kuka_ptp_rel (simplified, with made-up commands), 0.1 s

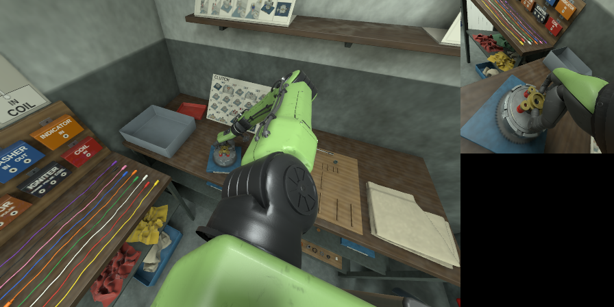R joints -55 88 78 26 71, 327 -546 95, 1 1 -100, 93 36 2, 24, tips 16 20 107, 17 73 108, 6 45 63, -11 43 56. Torso joints 848. Base. Head -66 52. Camera 80 -69 746, 25 -56 -79, -91 -41 0

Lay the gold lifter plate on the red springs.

PTP_REL {A1 -0.01, A2 -0.03, A3 -0.05, A4 0.07, A5 -0.03}
GRIP(9.1)
SET_torso({t1 -1.5})
